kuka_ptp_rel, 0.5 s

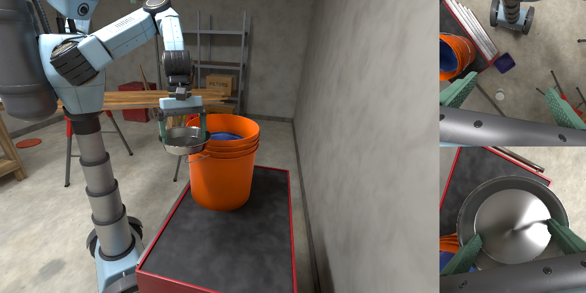R joints 119 -16 111 131 78 52 -12, 248 -486 355, -2 -20 -98, -99 11 0, 106. L joints 162 16 -113 75 -25 110 -123, 289 80 759, 0 0 -100, 0 100 0, 110. Torso joints 483. Camera 26 -1038 628, 47 76 -45, 86 -52 3

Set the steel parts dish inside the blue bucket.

R: PTP_REL {A1 7.46, A2 -1.44, A3 4.56, A4 -0.53, A5 1.18, A6 -0.21, A7 -39.28}
R: GRIP(109.9)
L: PTP_REL {A1 0.01, A2 0.04, A3 0.01, A4 0.13, A5 0.00, A6 -0.07, A7 0.04}
